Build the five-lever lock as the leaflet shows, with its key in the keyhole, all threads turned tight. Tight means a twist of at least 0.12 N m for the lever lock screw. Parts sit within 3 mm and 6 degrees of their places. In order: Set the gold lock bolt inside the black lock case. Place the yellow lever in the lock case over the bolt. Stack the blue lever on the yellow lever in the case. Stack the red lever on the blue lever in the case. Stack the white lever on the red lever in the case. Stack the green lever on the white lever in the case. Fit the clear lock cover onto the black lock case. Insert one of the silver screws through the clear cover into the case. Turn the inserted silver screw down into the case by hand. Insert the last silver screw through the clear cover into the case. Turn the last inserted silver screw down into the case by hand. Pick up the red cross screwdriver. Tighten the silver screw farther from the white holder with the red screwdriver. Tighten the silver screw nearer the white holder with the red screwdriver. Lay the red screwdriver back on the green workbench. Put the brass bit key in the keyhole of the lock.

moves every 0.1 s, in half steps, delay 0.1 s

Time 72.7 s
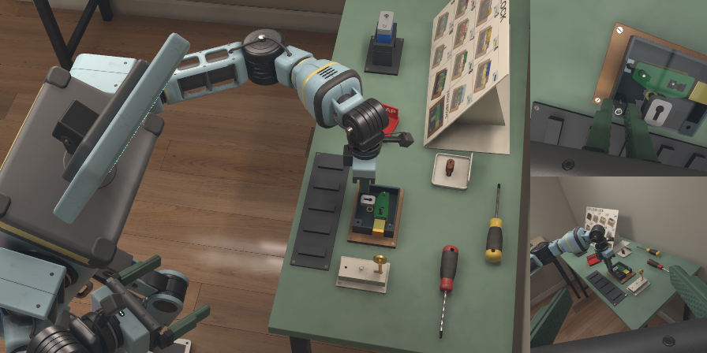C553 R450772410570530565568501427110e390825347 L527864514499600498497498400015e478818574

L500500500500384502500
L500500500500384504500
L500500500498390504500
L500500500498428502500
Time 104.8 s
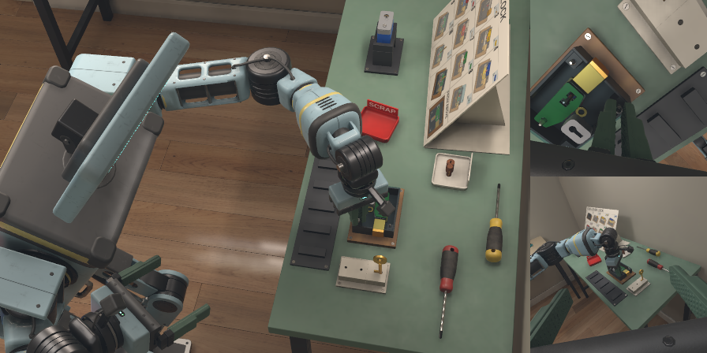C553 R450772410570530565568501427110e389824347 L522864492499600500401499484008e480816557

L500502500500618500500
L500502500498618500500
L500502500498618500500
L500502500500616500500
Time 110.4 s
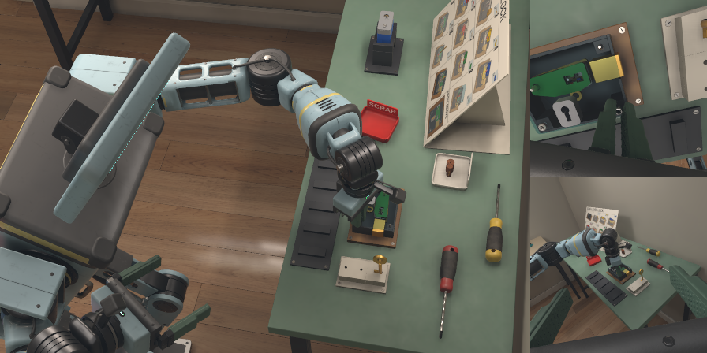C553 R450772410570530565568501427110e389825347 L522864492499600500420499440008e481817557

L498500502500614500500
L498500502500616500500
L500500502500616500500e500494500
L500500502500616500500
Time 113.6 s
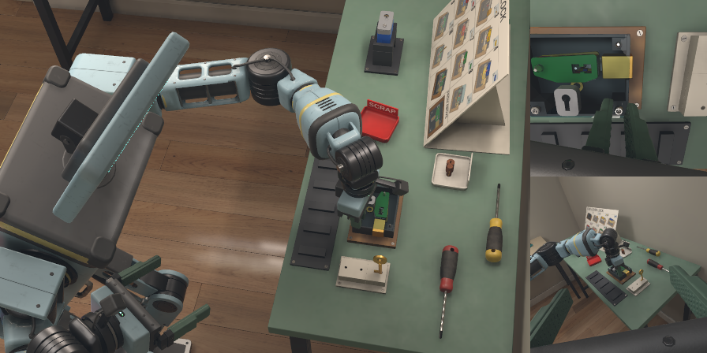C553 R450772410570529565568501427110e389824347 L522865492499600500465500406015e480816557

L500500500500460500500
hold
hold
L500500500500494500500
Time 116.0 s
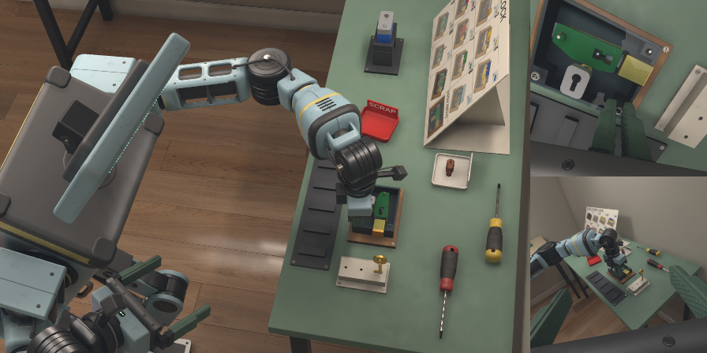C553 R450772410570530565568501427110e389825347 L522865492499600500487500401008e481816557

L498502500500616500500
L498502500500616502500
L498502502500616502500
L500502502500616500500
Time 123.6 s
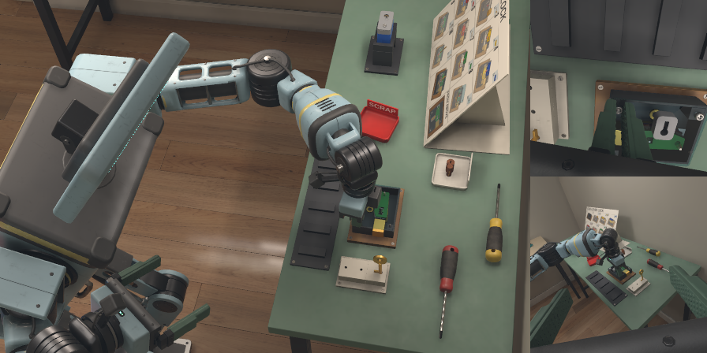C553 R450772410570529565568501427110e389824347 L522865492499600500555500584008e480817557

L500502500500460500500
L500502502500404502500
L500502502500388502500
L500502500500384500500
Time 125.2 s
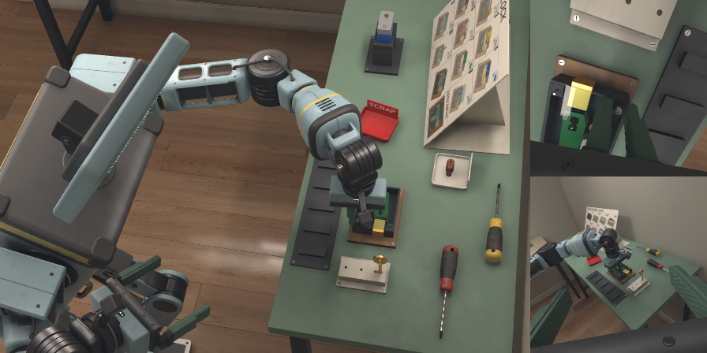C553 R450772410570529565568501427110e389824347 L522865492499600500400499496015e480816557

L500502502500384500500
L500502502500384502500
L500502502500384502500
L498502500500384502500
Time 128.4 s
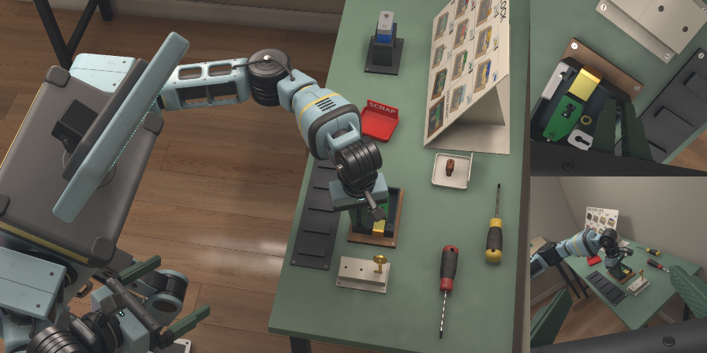C553 R450772410570529565568501427110e389824347 L522865492498600501400498507008e480817556

L500502500498618500500
L498502498500616500500
L498502498500618500500
L498502498500618500500
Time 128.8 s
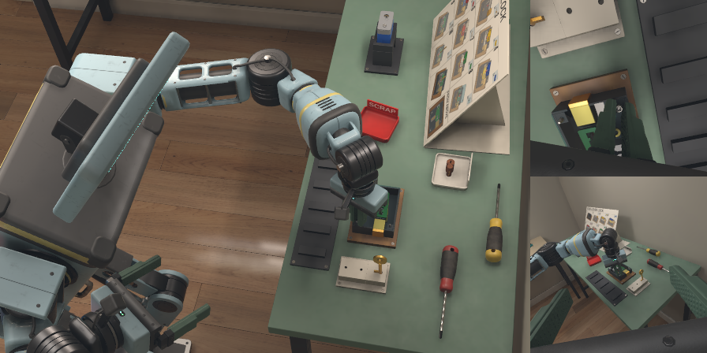C553 R450772410570530565568501427110e389824347 L522865492499600500439499580008e481817557

L498502500500616500500
L500502500500616500500
L500502502500618502500
L500502500500618500500e500494500
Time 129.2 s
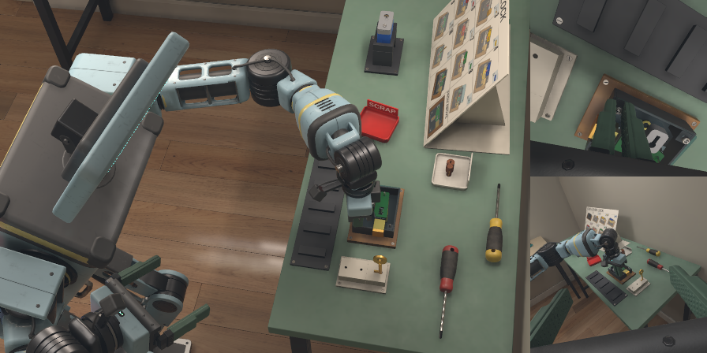C553 R450772410570529565568501427110e389824347 L522865492499600500520500598008e480817557

L502502500500612500500
L502502500500574500500
L500502500500530500500
hold
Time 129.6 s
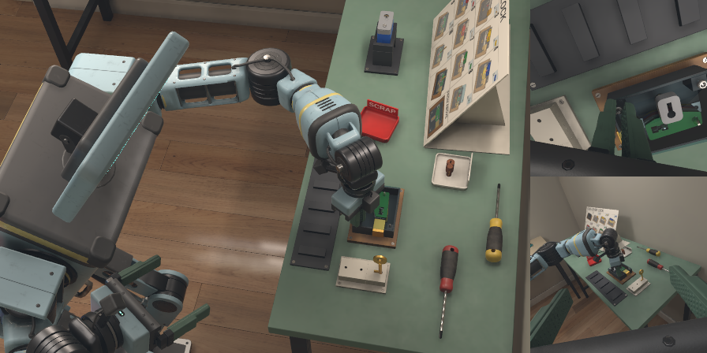C553 R450772410570529565568501427110e389824347 L522865492499600501575501566008e480816557

hold
L500502500500500500510
L500502500500500500509
hold
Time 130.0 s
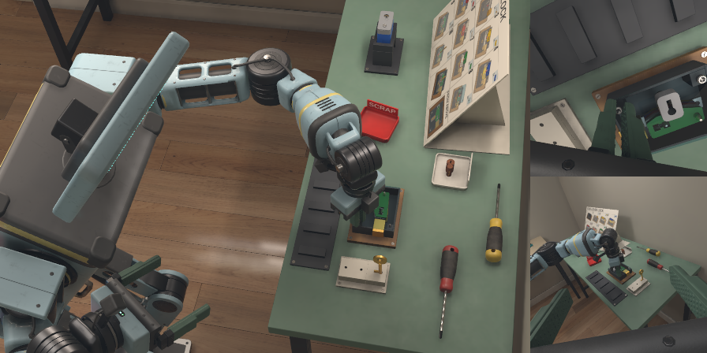C553 R450772410570529565568501427110e389824347 L521865492499600500576501565017e480816557

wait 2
L502500500
L502498500
L502486500
L500474500
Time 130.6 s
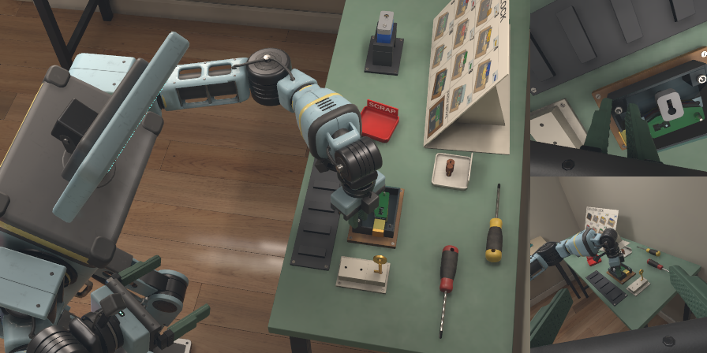C553 R450772410570530565568501427110e389824347 L522864492499600501576501565017e480816557

L498474500
L498482500500500500533
L500490500
hold
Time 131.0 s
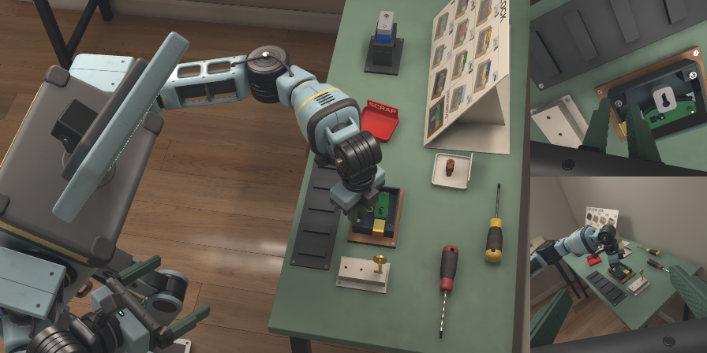C553 R450772410570529565568501427110e389824347 L522859493499600501576501565034e480814556

hold
hold
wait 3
B500501499
B499504495
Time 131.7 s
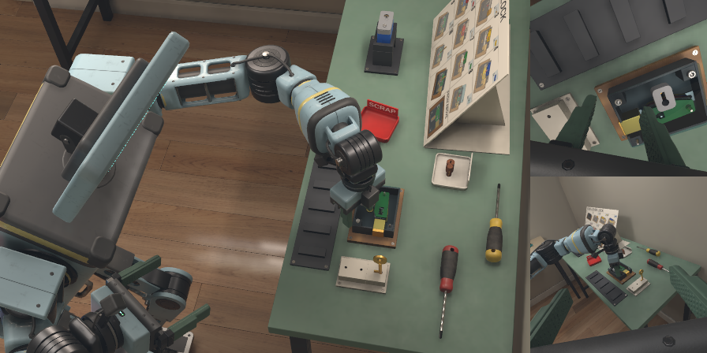C553 R450772410570529565568501427110e389824347 L522859492499600501576501565050e480814556

B499509489
B498514483
B498519477
B497523472
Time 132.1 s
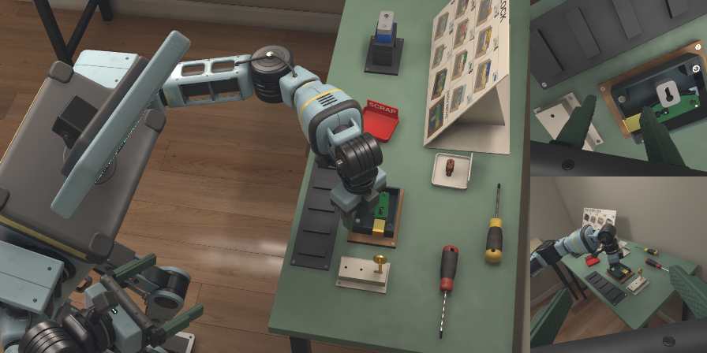C553 R447772411572529563566501424110e385824350 L522859491499600501578501562050e482814556

B497527467
B497530463
B496533460
B496535457
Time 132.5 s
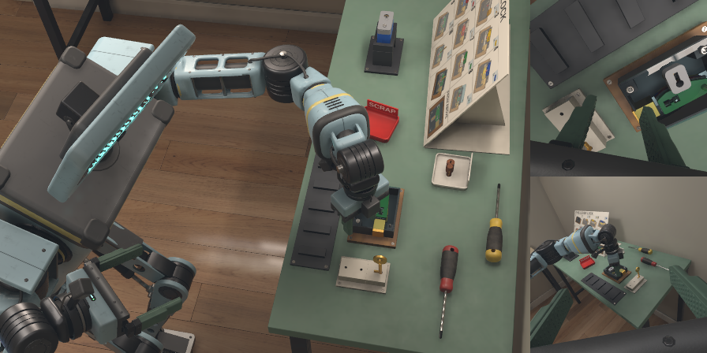C553 R439772416579529554556501417110e369824363 L522859486499600501585501553050e491814556

B496537455
B496538453
L502500500 B496538453
B497537454
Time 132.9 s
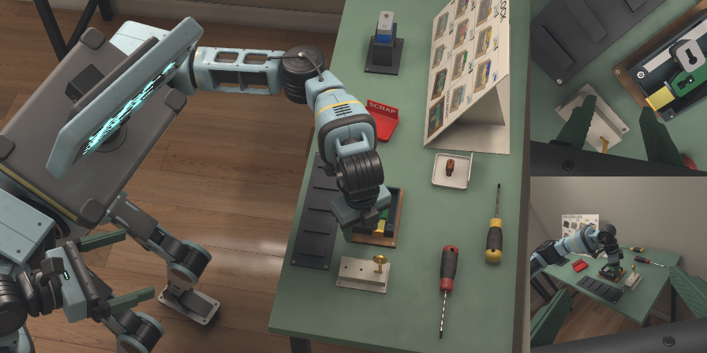C553 R430772422586529542544501410110e353824380 L522859480499600501592501540050e501814553

B497536456
B497534458
B496532460
B496529464
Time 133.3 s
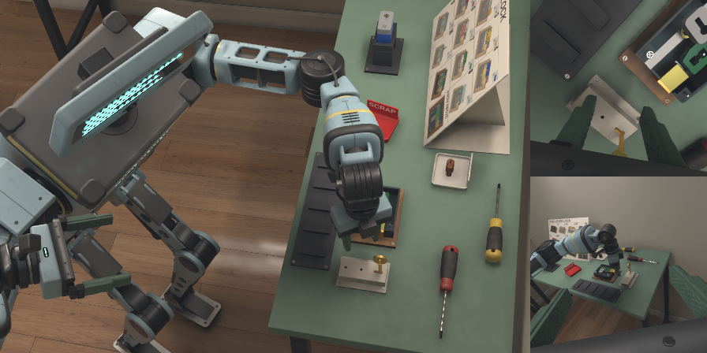C553 R423772429590529532534501406110e344824393 L522859476499600501595501530050e508814551

B497525468
B498521474
B498517479
B498513484
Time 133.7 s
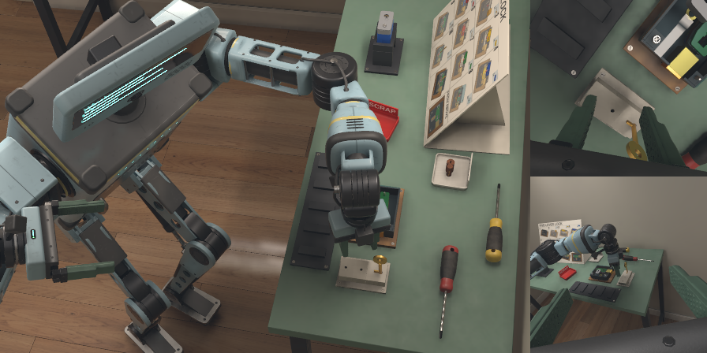C553 R418772434592529524525501403110e335824407 L521859472499600501598501521050e514814548

B499508490
hold
hold
hold
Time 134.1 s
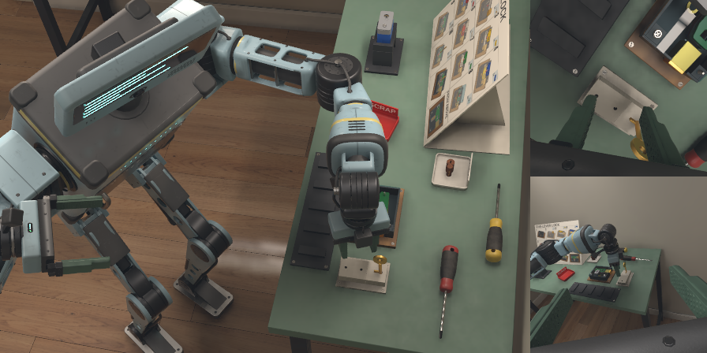C553 R417772435593530522523501403110e333824411 L521859471499600501598501519050e516814547

hold
hold
hold
hold
L500494500498484500500
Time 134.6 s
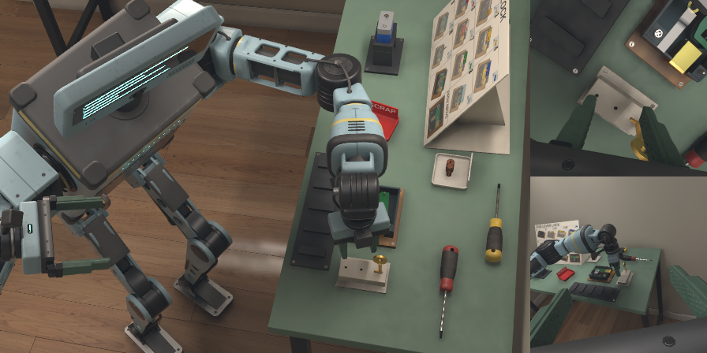C553 R417772435593530522523501403110e333824411 L520859471499600501598501519050e516814547

L502488502496466502500
L504478504494440502500
L504470506492420505500
L507466508490408507500
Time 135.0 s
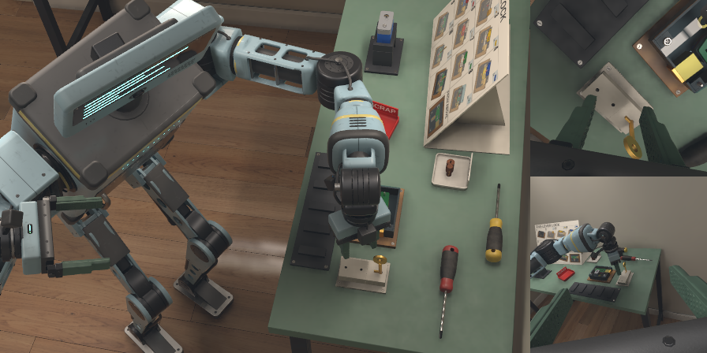C553 R417772435593529522523501403110e333824411 L521857471498600498591502542050e517813548

L509466507491406509500
L511468507491406511500
L513470507491406515500
L518472507491406517500
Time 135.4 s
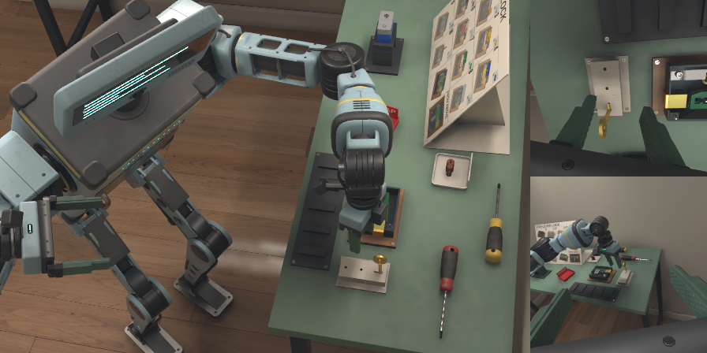C553 R417772435593529522523501403110e333824411 L523849473497599489535511593050e519811555

L524476506493408516500
L530482504493408518500e505490522
L532486502493408520500
L534492500493408522500
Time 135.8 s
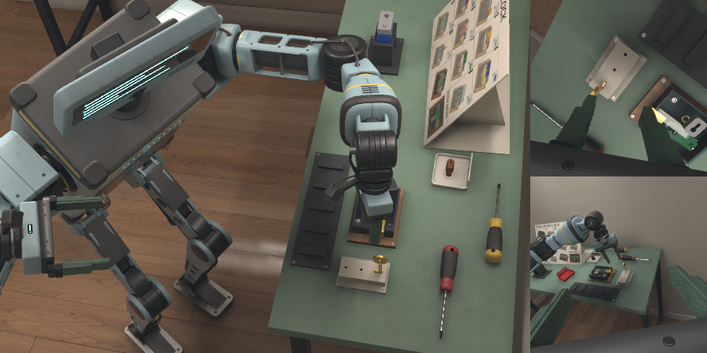C553 R417772435593529522523501403110e333824411 L528844474494598481467516593050e521809559

L534498498496408524500
L534500496496410526500
L536502496494410528500
L536506496494410528500
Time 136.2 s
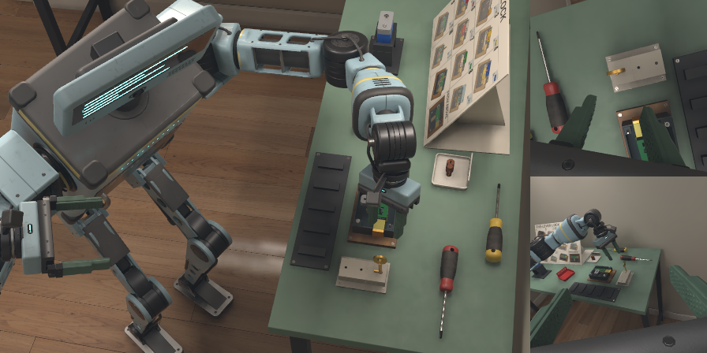C553 R417772435593529522523501403110e333824411 L536843473492596473414507550050e521811561

L534506496496410530500
L534508494496410534500
L532510494496412536500
L532512494498414536500
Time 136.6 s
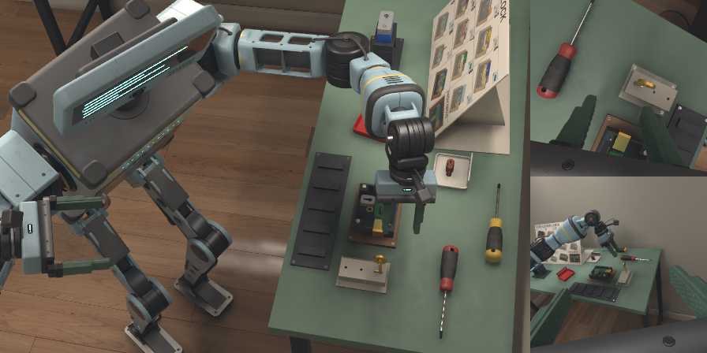C553 R417772435593529522523501403110e333824411 L542845472491594466401488494050e522812561

L534512494499414538500
L532512492497414540500
L532514492499416542500
L532516494499416544500
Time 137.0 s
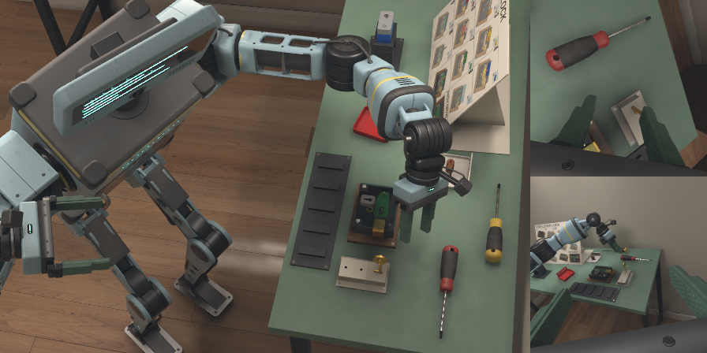C553 R417772435593529522523501403110e333824411 L550848471489590457438460433050e522815561

L530516492499416544500e500506500
L530518494499418546500e502504496
L530516492499420548500
L528518492499420550500
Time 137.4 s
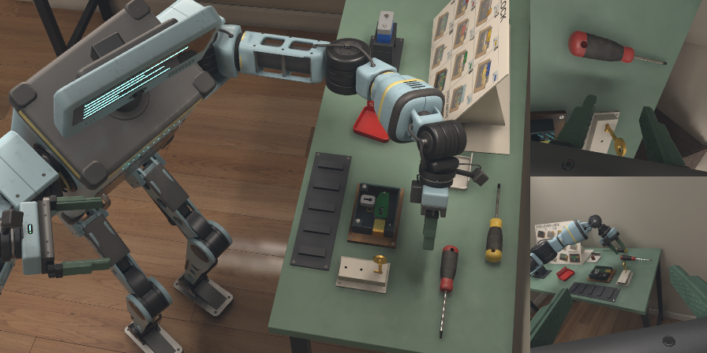C553 R417772435593530522523501403110e333824411 L556851469487586450503450413050e522817560

L526522492501420552500
L526524492502422554500
L526522492500424556500
L524524494502426556500
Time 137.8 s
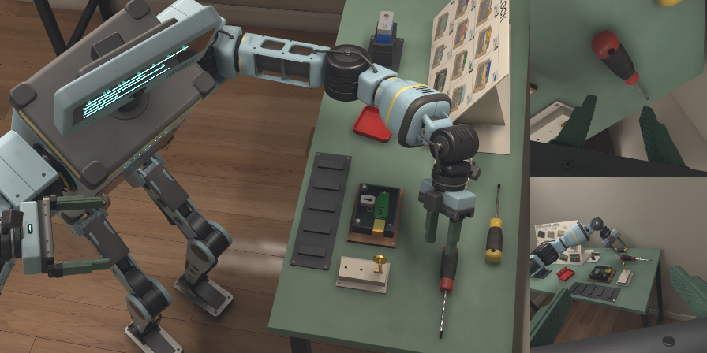C553 R417772435593530522523501403110e333824411 L561855467486582445560462429050e521819558

L520526495502430554500
L514520493501446544500
L510514497500462530500
L504506500501482514500
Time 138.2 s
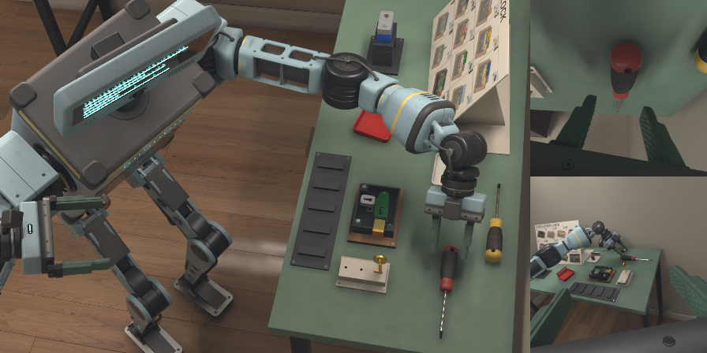C553 R417772435593530522523501403110e333824411 L566861466485577438596496472050e520823555

L502502500500494504500
hold
L500500500
hold
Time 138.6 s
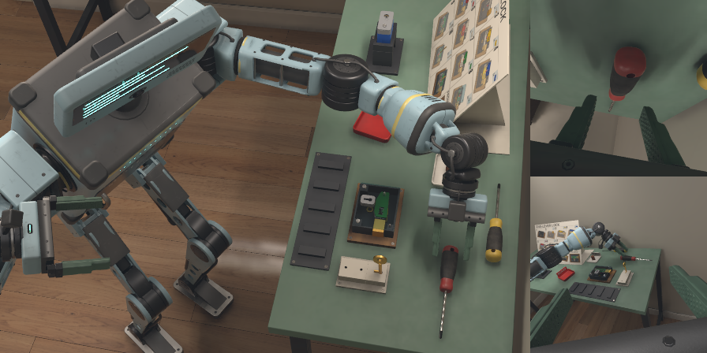C553 R417772435593529522523501403110e333824411 L566861466485576437597500477050e520823555

hold
L500510500
L500522500
L500534500
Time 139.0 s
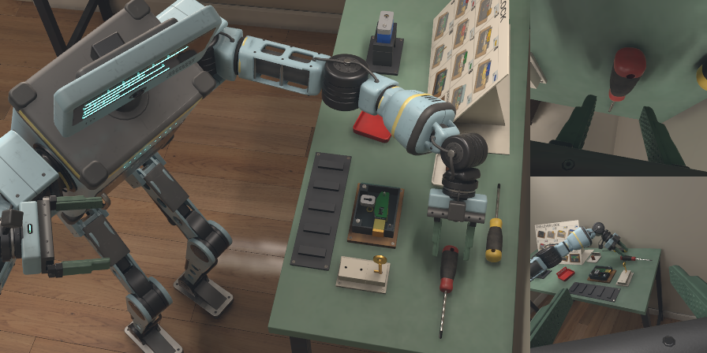C553 R417772435593529522523501403110e333824411 L566863466485576437597500477050e520824555

L500536500
L500536500
L500532500
L500524500502500500500
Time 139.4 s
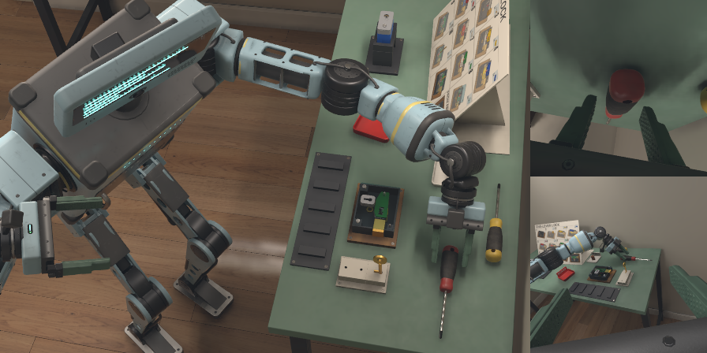C553 R417772435593530522523501403110e333824411 L566869466485576437597500477050e520827555

L500512500
hold
L500500500500500500460
L500500500500500500460
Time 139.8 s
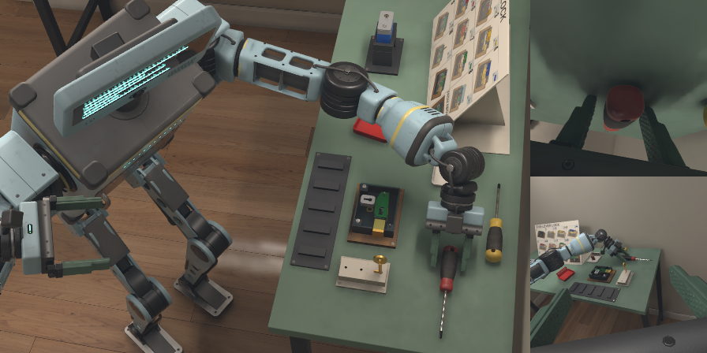C553 R417772435593529522523501403110e333824411 L566873466485577438597500477050e519828555

L500500500500500500460
L500500500500500500467
hold
hold
R514488507500498500490 L500496500
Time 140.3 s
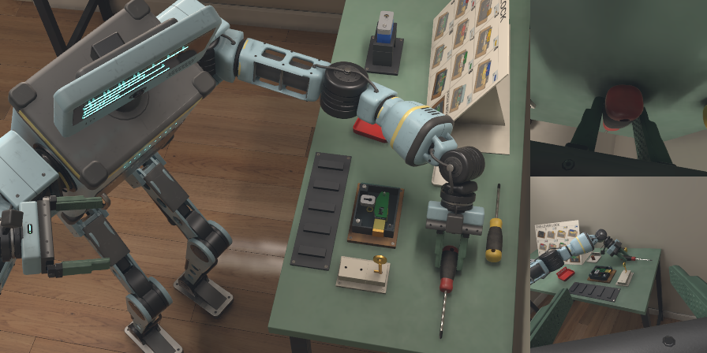C553 R417772435593529522523501403110e333824411 L566872466485577438597500477033e519828554

R533472518500496498500 L500488500500502498500
R560454530502492498500 L502460500497510484500
R579440541504488498500 L502430502494518468500
R591438548502488496500 L501406508493528450500
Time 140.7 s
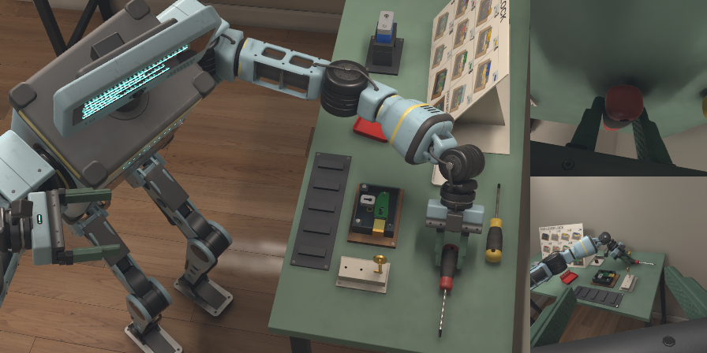C553 R424767439592529525526501403100e342820409 L566869466487577438596495474033e520827556

R598446552502488496500 L495396514492536440500
R602462553502488496500 L489392519496540434500
R606478555502488496500 L483394523500540432500
R608500553502488496500 L474400532506540433500
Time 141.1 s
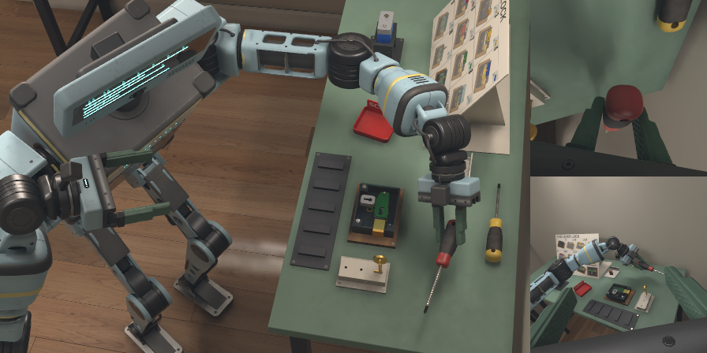C553 R448755452590527535536501407100e371807410 L565845469506576435572452450033e524816573

R608520553502488496500 L467404542510540433500
R602542551502488496500 L457412551514540433500
R593560548502488496500 L450422557518540435500
R585576543502488496500 L442434566522540434500e491460571
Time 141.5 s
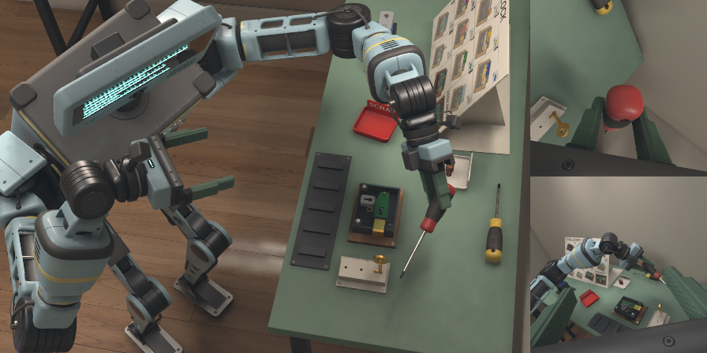C553 R470761463587524544545501411100e387812414 L558825479525573436523432431033e524808587

R577584539502488496500 L437444572526540436500e488468567
R571592537502488496500 L431460579532540438500e486478565
R564600534502488498500 L427474581536542439500e484484565
R558604530502488498500 L427492583540542443500e484492561
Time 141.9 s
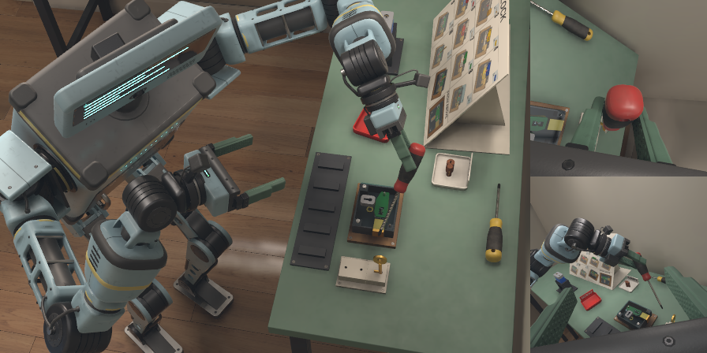C553 R484777471583521551552501415100e394823417 L546815493539570440476445420033e522803598

R552608527502488498500 L427510581543540447500e484498557
R548612525502488498500 L436526570541536453500e485502547
R544614523500488496500 L452536555536528464500e488504535
R539616519500488496500 L474530530521516481500
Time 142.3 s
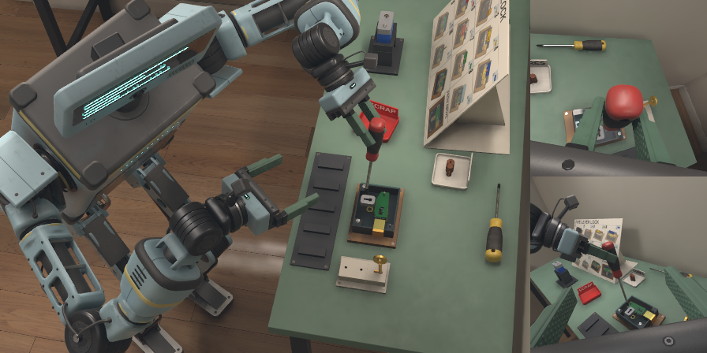C553 R497802478578518560561501421100e398843424 L530817511552568448435491424033e518802612

R535618518502488498500 L491518509
R529618516502488498500
R525620514502488498500
R521618513502490498500 L500500500502500500500
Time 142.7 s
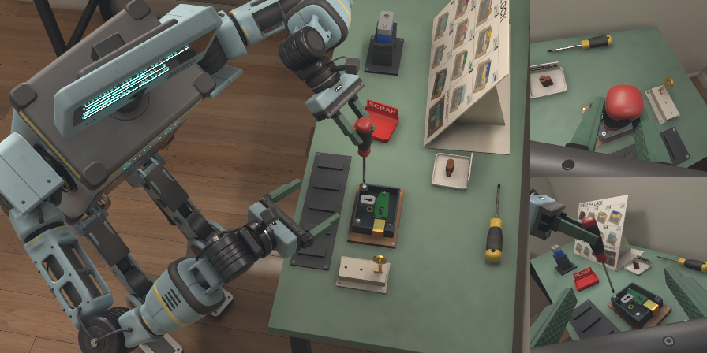C553 R503824482573516566567501426100e398855429 L528820514553568450432499427033e518803613

R519612511500490498500
R513582507500492498500
R506548506500494498500
R502520502
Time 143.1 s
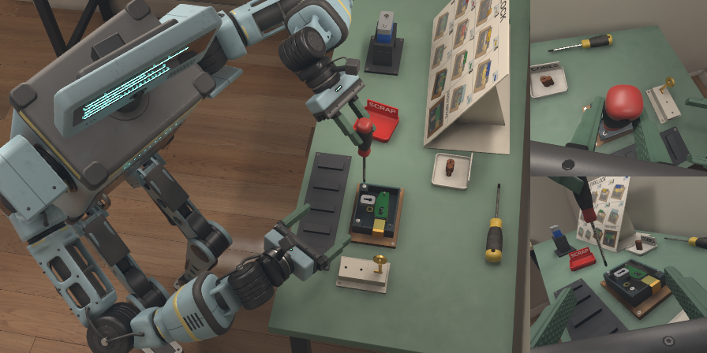C553 R507846484568514572573500431100e397867437 L528820514553569450432500427033e518803613

R500506500
hold
hold
L500502500
L500504500
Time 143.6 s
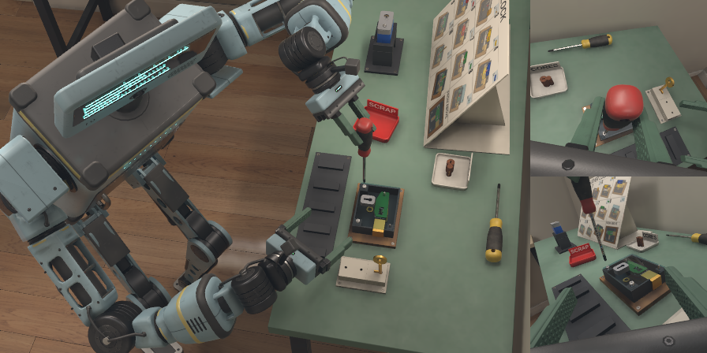C553 R507849485567514573573500432100e397868438 L528820514553569450432500427033e518803613

L500506502
L500508502
L502510502
L502512502
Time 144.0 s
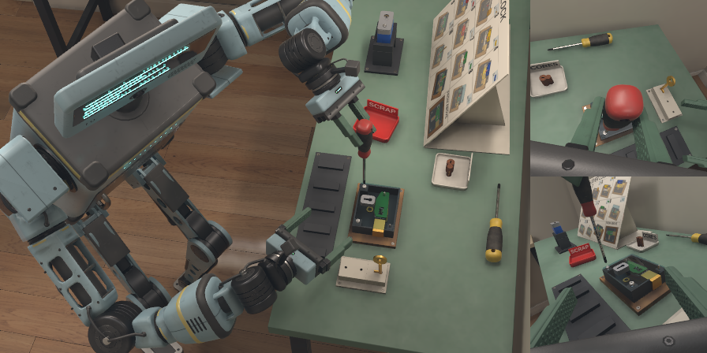C553 R507849485567514573573500432100e397868438 L528822514553569450432500427033e518803613

L500510502
L500510500
L500510500
L500510500
